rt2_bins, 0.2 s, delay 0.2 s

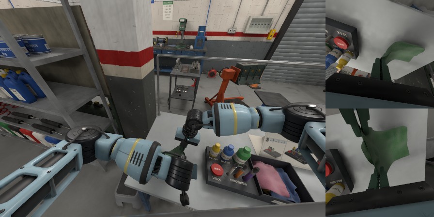R 420 -127 931, -1 14 -99, 31 94 13, 4. L 318 -107 943, 44 -23 -87, 28 95 -11, 4. Base. Camera 96 -5 1456, 79 -4 -62, -5 -100 0

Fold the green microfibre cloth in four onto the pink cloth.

0 131 128 153 137 127 128 246 133 131 153 118 132 128 247 128 128 128
